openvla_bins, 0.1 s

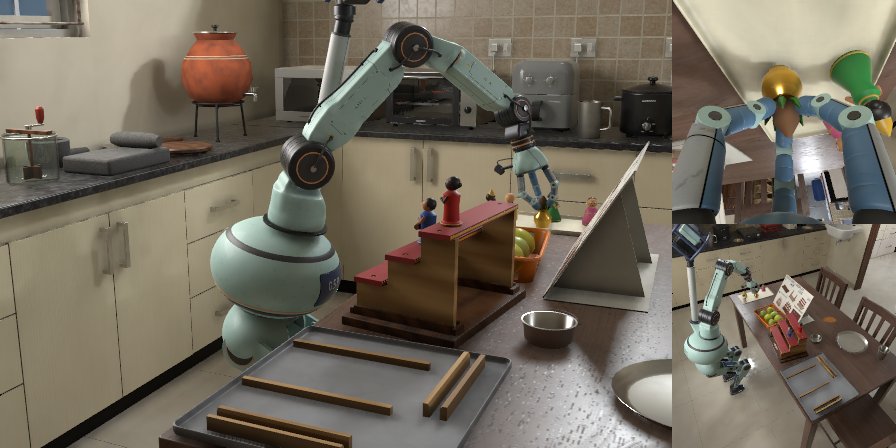R 543 -56 2089, 33 94 9, 88 -34 33, 22, tips 0 -18 146, 18 10 146, -17 10 146. Base. Camera 1261, -1 -97 -24

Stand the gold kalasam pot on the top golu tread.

126 121 122 128 128 128 13 128 128 128 128 128 128 128 128 128 128 128 128
